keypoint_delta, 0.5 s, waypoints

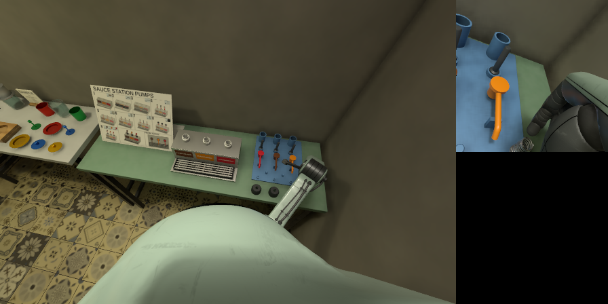R 350 791 408, -1 100 0, 65 0 76, 15, tips 19 33 148, 20 80 150, 8 52 89, -13 48 79. Base. Head -8 56. Camera 845, 0 83 56, 100 0 0

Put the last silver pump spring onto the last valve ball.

R500506500503500504497500497t500501500i500498500m500500500r500500500 B500500500
